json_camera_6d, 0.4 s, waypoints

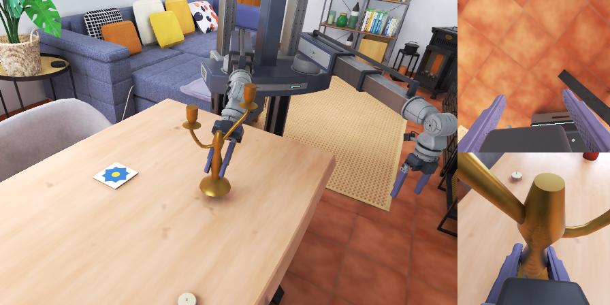R -38 49 866, -31 92 -26, -94 -25 24, 31. L 554 122 998, -8 83 55, -96 8 -27, 80. Camera 1380, 8 -83 -55
{"right": {"position": [-0.038, 0.049, 0.866], "rotation": [-0.156, -0.319, -0.935, -0.939, -0.246, 0.241], "gripper": 0.031}, "left": {"position": [0.554, 0.122, 0.998], "rotation": [0.266, 0.552, -0.790, -0.961, 0.082, -0.265], "gripper": 0.080}}

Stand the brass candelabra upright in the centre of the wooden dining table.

{"right": {"position": [-0.166, 0.095, 0.776], "rotation": [-0.156, -0.318, -0.935, -0.938, -0.249, 0.241], "gripper": 0.000}, "left": {"position": [0.553, 0.122, 0.998], "rotation": [0.266, 0.551, -0.791, -0.961, 0.082, -0.265], "gripper": 0.080}}
